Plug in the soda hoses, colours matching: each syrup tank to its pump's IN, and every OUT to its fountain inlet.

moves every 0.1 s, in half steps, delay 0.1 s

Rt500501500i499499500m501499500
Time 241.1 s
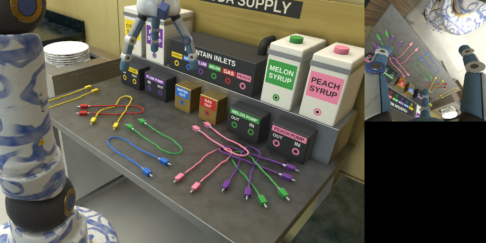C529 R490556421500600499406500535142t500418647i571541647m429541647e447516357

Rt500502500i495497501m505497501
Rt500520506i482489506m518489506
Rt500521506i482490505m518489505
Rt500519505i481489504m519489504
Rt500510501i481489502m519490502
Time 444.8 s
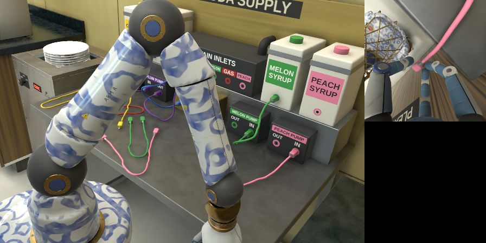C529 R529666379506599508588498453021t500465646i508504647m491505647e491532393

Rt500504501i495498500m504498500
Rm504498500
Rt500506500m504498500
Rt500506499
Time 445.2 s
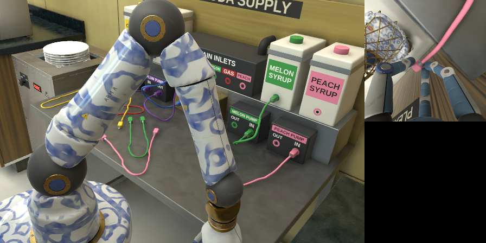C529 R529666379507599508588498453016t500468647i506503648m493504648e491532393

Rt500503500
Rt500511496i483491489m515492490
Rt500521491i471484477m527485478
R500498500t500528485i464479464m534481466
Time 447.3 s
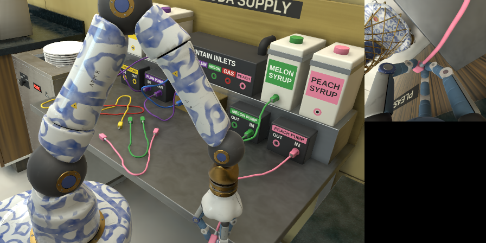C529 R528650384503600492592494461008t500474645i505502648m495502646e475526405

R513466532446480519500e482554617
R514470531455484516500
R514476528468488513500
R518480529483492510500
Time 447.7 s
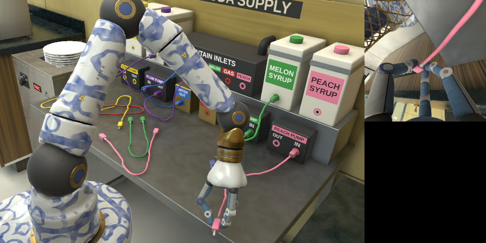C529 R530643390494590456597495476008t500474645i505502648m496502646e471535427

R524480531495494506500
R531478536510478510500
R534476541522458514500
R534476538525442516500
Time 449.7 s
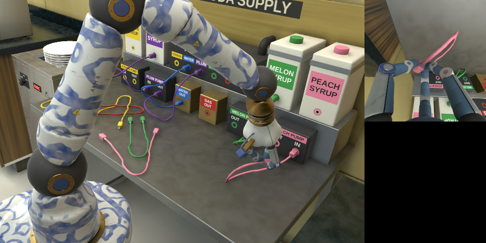C529 R560622426526593526459487590008t500474645i505502648m495502647e475523394

R543472550506442469500
R555466566503464480500
R564458578e540526537
R561462578501498498500
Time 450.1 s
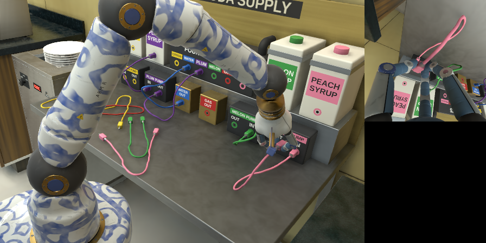C529 R570616438531586540426496567008t500474645i505502648m495502646e480525392

R549468564
R535478544
R521486526
R510492510
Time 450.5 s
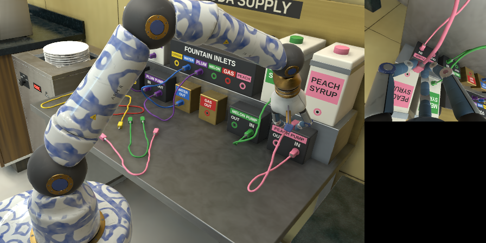C529 R581609452531586540425496566008t500474645i505502648m496502646e488531400

R503498502
hold
hold
hold
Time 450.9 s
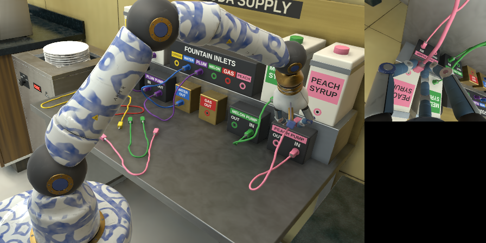C529 R582609453532586541425496566008t500474645i505502648m496502646e489532401

hold
hold
B506500500
B516499500
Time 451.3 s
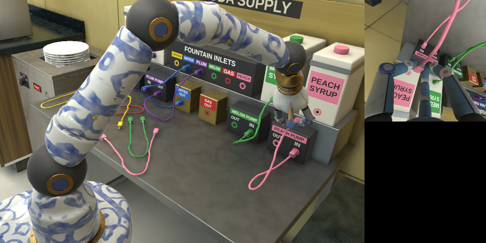C529 R582609453532586541425496566008t500474645i505502648m496502646e489532401

B525498500
B527498500
B523499499
B513500499
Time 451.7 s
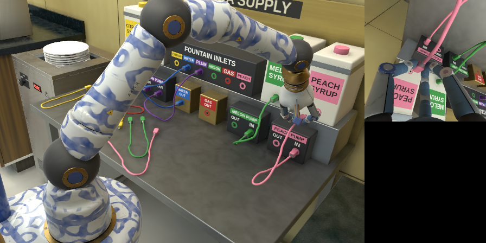C529 R589609459532586541425496566008t500474645i505502648m496502646e495532407

hold
hold
hold
hold
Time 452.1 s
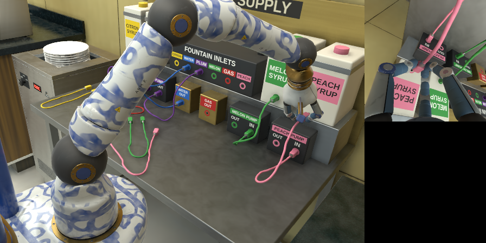C529 R591608461532586541426496567008t500474645i505502648m496502646e497532409

hold
hold
hold
R508512509
R520526520
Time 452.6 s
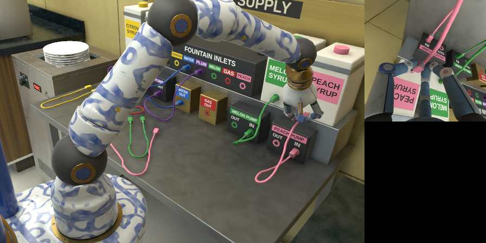C529 R591609461532586541426496567008t500474645i505502648m496502646e497532409

R538542539
R550548550500502500500
R542536541
R524516525
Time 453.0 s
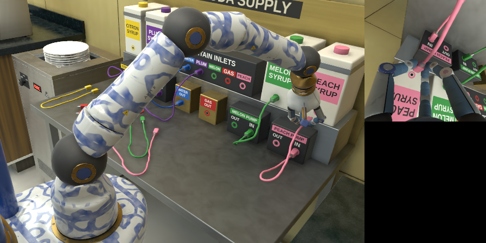C529 R598617469531586540426496567008t500474645i505502648m496502646e506540414

R509500512
hold
hold
hold
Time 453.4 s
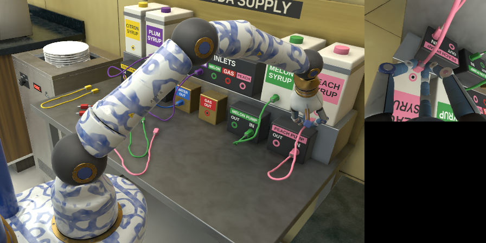C529 R601619472532586540426496567008t500474645i505502648m496502646e509544417

hold
hold
hold
hold
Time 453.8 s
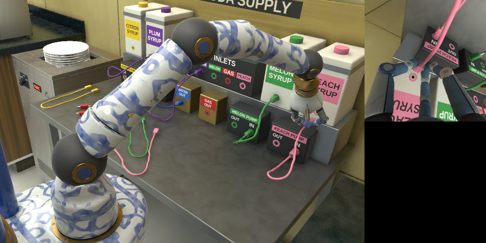C529 R601619472532586540426496567008t500474645i505502648m496502646e508544417

R505490514500496500500
R511482526497492500500
R514488528
R514496521500498500500
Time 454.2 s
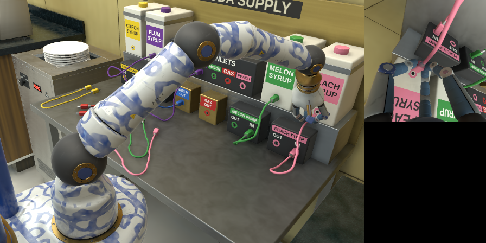C529 R603616476530586540424497565008t500474645i505502648m496502646e510546418

R514498515
R512500514
R510500513
R509500512
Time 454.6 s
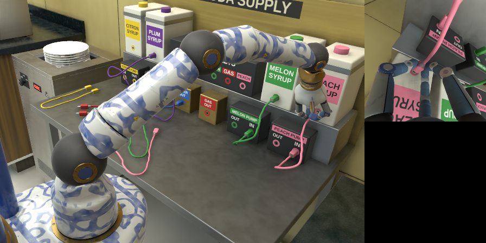C529 R606616479530586541423496564008t500474645i505502648m496502646e513551421

R510498513
R511500516
R514500521i464480465
R516500522
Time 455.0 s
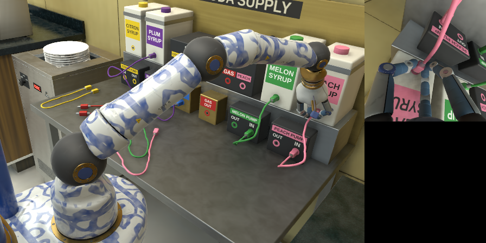C529 R608616481530586540424496564008t500475645i506502648m497502646e515555422

R515500524
R510500520
R510500520
R510500517m531481469
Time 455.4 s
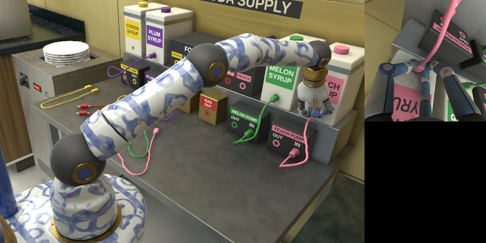C529 R609616483530587540424496565008t500475645i507502648m498502646e517559424

R504500508
R500500497
R500500497
hold
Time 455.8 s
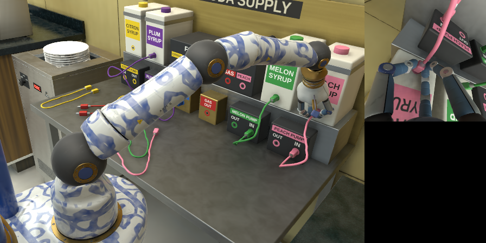C529 R609616482530586540424496565008t500475645i506502648m497502646e516557423

hold
Rt500507496i477488482m518490485
Rt500484500i503503499m495503500
Rt500485499m495503500
Rt500484499i502503499
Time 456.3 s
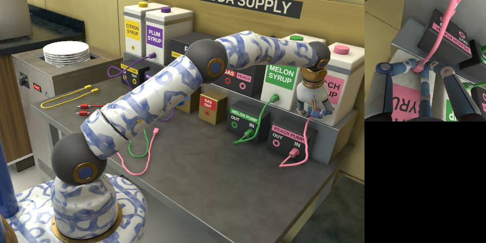C529 R608616483530586541424496564014t500468644i508503647m495502646e516556423

Rt500495501
Rt500503502
Rt500507502
Rt500506501
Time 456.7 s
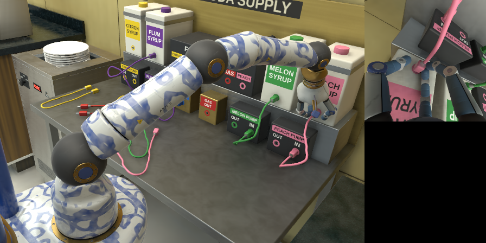C529 R609616482530586541423497564023t500460645i509505647m492505646e516556423

Rt500504500
hold
hold
R489480494
R478460486500498500500
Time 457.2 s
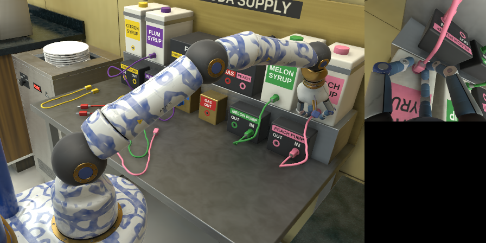C529 R609616482530586541423497564020t500466646i509505647m492505646e516556423

R458448466500494500500
R437452450499490502500t500499501
R406470462497484500500
R382490487497480500500
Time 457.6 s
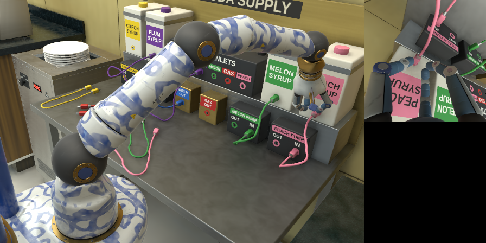C529 R600607476529586542421497561020t500465646i509505647m492505646e508543417

R371504508498478503500e420436480
R370510523498476503500
R372512531499476502500
R375514534499474502500
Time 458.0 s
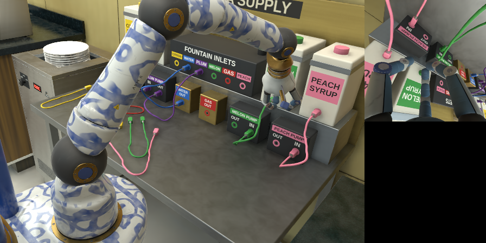C529 R574607476522587545413497549021t500465647i509505647m492505646e491529411

R374516535499474502500
R374518538499474502500
R376518539502476501500
R378520539502476501500
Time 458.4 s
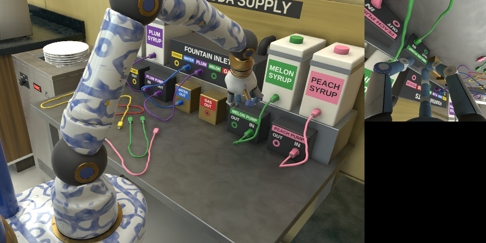C529 R547610484514587548405498532021t500465647i509505647m492505646e479523408

R378522539502478501500
R376524539502482501500
R377528538502488501500
R378532539502490501500
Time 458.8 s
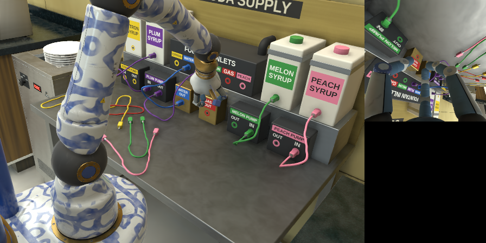C529 R520615492507586551402497517021t500465647i509505647m492505646e470520407

R381540538
R384548538
R391562536
R402574534
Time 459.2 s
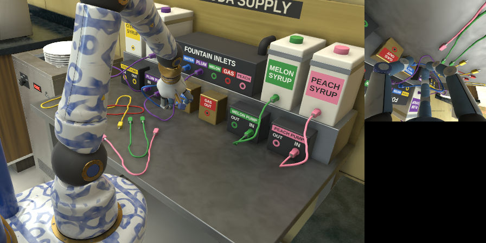C529 R495623500504586552401497513021t500465647i509505647m492505646e466519410

R428578526
R455576514
R478558506
R493536502
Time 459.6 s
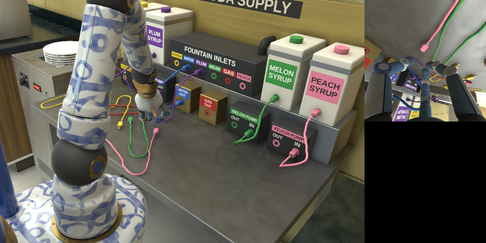C529 R479640506504586551401497513021t500465647i509505647m492505646e467524422

R500516500
hold
hold
hold
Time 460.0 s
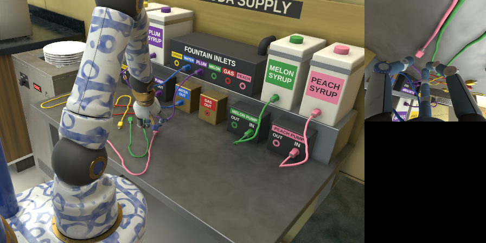C529 R478645506504586552401497513021t500465647i509505647m492505646e470526425

hold
R502512507500502500500
R506526515499504502500
R507540518499504502500
R506546512502504501500
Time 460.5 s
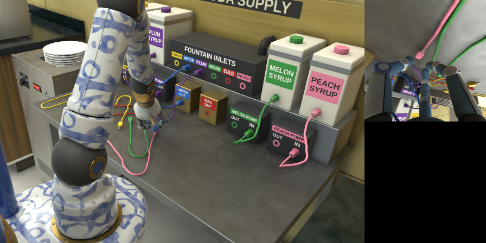C529 R478647508504586551401497514021t500465647i509505647m492505646e471527428

R502538507
R502524501500502500500
R500510500
hold
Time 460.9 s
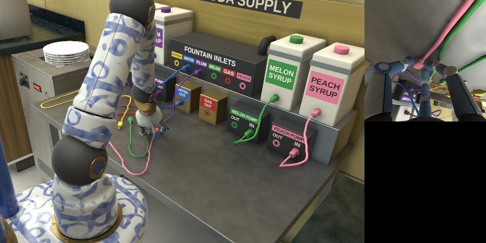C529 R479655509505586551401496516021t500465647i509505647m492505646e475532434

hold
R502502497t500503500i498499500m502499500
R502506494t500505500i496498500m504498500
R501506496t500505500
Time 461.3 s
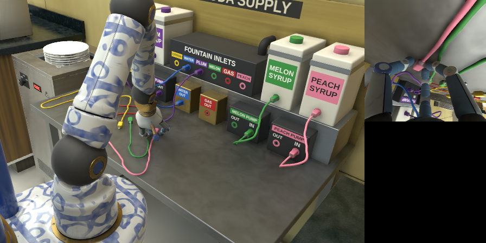C529 R479656509505586551401496516019t500466647i508505647m492505647e475532435

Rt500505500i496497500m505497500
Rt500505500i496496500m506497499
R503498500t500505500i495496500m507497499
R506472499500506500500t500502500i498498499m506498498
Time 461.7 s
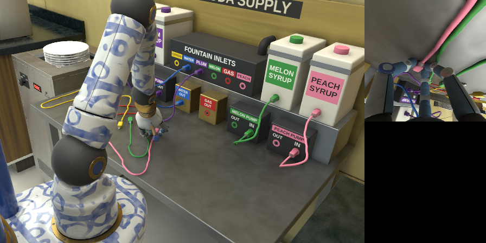C529 R479656509505586551401497516012t500471647i505503648m492503649e476532435

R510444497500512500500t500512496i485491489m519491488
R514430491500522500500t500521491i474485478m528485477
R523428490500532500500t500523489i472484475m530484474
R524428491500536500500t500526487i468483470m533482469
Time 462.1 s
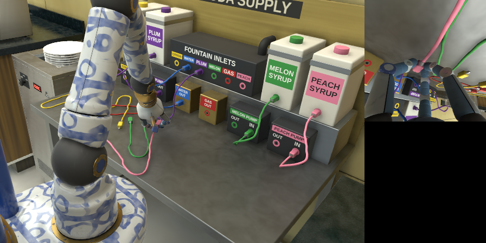C529 R482645507512586550404496528009t500473647i505501647m495501648e467527429

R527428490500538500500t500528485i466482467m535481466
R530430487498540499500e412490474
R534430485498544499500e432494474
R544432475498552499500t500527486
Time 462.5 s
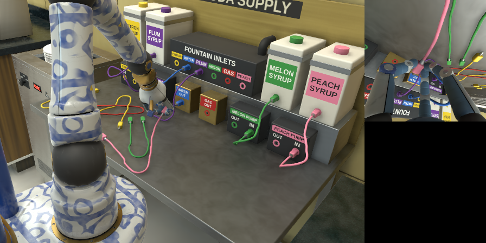C529 R488629505524586545416496554008t500474646i504502647m495502648e447522422

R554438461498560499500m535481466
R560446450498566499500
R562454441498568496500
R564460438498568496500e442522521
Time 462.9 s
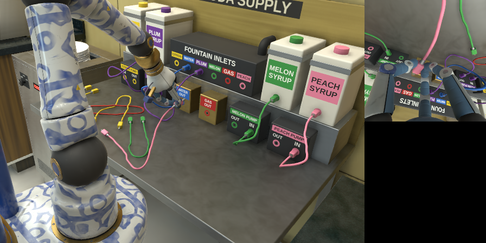C529 R500617495541586530447495584008t500474646i504502647m495502648e436522418

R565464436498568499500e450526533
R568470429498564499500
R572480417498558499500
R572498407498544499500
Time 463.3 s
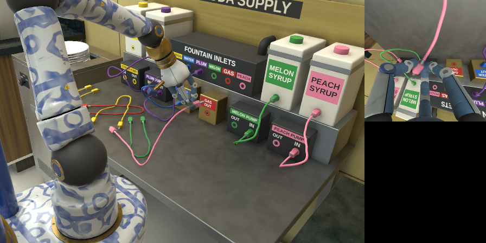C529 R514610480550586508491496599008t500474646i504502647m495502648e427526423

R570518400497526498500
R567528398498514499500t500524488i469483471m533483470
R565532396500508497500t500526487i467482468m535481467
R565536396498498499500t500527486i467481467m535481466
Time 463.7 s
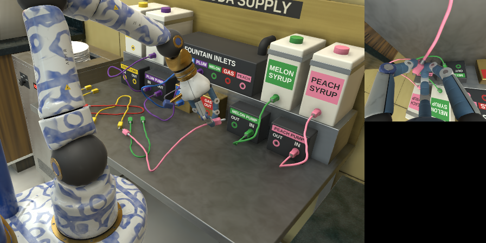C529 R529614458551586499509496600008t500474646i504502647m495502648e432525423

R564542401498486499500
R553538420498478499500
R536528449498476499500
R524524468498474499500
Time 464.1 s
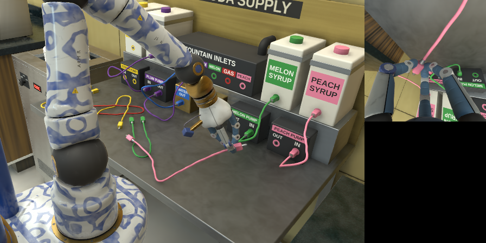C529 R540622440551586504498497600008t500474646i504502647m495502648e446520415

R522522474501474498500t500526487i467482468
R522522474500476500500t500525488i468482470m533482469
R518518479500476500500t500527486i467481467m535481466
R515514486501478498500t500524488i469483471m533483470
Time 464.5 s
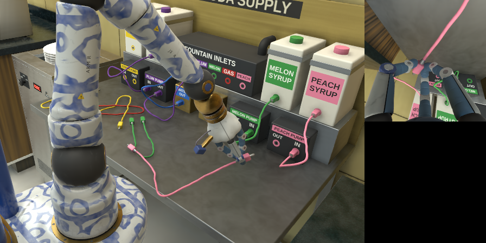C529 R545627435549586513480497598008t500474646i504502647m495502648e457518406

R513512492501480498500t500527486i467481467m535481466
R512514494500480500500t500524488i469483471m532483470
R512512494500480500500t500520491i473485477m529485476
R512512494500480500500t500523489i470484473m531483472
